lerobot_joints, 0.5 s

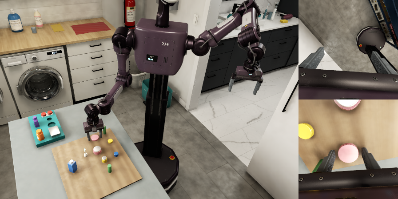R joints -8 -2 10 98 38 -89 100, 380 -323 22, 0 0 -100, 52 -85 0, 61. L joints 22 135 -16 120 -77 41 109, 308 451 451, 0 0 -100, 0 -100 0, 110. Torso joints 912. Base. Camera 1331 112 1085, -79 -10 -60, -16 99 5
{"right_j1.pos": -8.3, "right_j2.pos": -1.7, "right_j3.pos": 9.6, "right_j4.pos": 98.2, "right_j5.pos": 38.5, "right_j6.pos": -89.4, "right_j7.pos": 100.5, "right_grip.pos": 55, "left_j1.pos": 22.4, "left_j2.pos": 135.0, "left_j3.pos": -16.3, "left_j4.pos": 120.0, "left_j5.pos": -77.1, "left_j6.pos": 41.1, "left_j7.pos": 109.2, "left_grip.pos": 100, "t1.pos": 912.0, "forward.pos": 0.0, "left.pos": 0.0, "turn_left.pos": 0.0}

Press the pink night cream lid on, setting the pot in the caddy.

{"right_j1.pos": -8.3, "right_j2.pos": -1.5, "right_j3.pos": 9.3, "right_j4.pos": 98.1, "right_j5.pos": 38.6, "right_j6.pos": -89.5, "right_j7.pos": 100.7, "right_grip.pos": 19, "left_j1.pos": 22.4, "left_j2.pos": 135.0, "left_j3.pos": -16.3, "left_j4.pos": 120.0, "left_j5.pos": -77.1, "left_j6.pos": 41.1, "left_j7.pos": 109.2, "left_grip.pos": 100, "t1.pos": 912.0, "forward.pos": 0.0, "left.pos": 0.1, "turn_left.pos": 0.0}
